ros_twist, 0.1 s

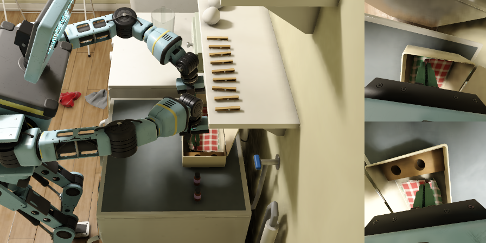R 646 -21 55, 14 0 -99, -99 1 -14, 3. L 644 209 54, 14 0 -99, 99 -1 14, 3. Base. Camera 539 -1135 1359, 3 68 -73, 100 -3 2

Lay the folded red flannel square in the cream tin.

right_twist: {linear: {x: -0.039, y: 0.001, z: -0.062}, angular: {x: -0.01, y: 0.37, z: 0.00}}
right_gripper: {position: 0.006}
left_twist: {linear: {x: -0.036, y: 0.002, z: -0.061}, angular: {x: 0.00, y: 0.27, z: -0.01}}
left_gripper: {position: 0.006}
cmd_vel: {linear: {x: 0.000, y: 0.000}, angular: {z: 0.00}}
